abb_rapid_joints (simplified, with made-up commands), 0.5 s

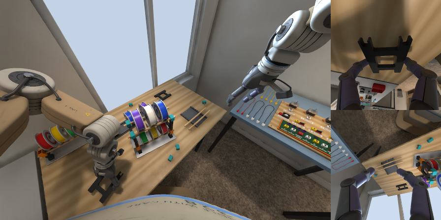R joints 137 33 -121 107 -72 25 53, 417 -272 1106, 17 0 -99, -28 96 -5, 52, tips 0 -34 146, 0 34 147. L joints 90 19 -126 127 -71 -4 -103, 184 263 835, -25 24 -94, -47 -88 -10, 81, tips 0 50 146, 0 -48 146. Torso joints 532. Base. Camera 99 1 1400, 67 2 -74, 3 -100 0
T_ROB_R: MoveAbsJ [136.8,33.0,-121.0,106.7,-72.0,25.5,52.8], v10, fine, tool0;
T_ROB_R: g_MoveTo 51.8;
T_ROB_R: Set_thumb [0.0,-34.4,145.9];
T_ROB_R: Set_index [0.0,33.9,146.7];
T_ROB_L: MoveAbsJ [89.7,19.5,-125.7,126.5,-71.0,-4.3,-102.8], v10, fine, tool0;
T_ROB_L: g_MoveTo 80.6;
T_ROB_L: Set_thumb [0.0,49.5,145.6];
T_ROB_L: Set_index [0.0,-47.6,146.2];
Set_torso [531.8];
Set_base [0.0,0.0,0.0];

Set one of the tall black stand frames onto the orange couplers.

T_ROB_R: MoveAbsJ [136.7,33.0,-121.0,106.7,-72.0,25.4,52.9], v10, fine, tool0;
T_ROB_R: g_MoveTo 51.9;
T_ROB_R: Set_thumb [0.0,-34.1,146.2];
T_ROB_R: Set_index [0.0,34.3,146.8];
T_ROB_L: MoveAbsJ [97.8,39.8,-124.5,133.7,-67.8,-9.4,-63.8], v200, fine, tool0;
T_ROB_L: g_MoveTo 66.1;
T_ROB_L: Set_thumb [0.0,7.3,135.9];
T_ROB_L: Set_index [0.0,11.6,124.3];
Set_base [-0.1,0.1,0.0];
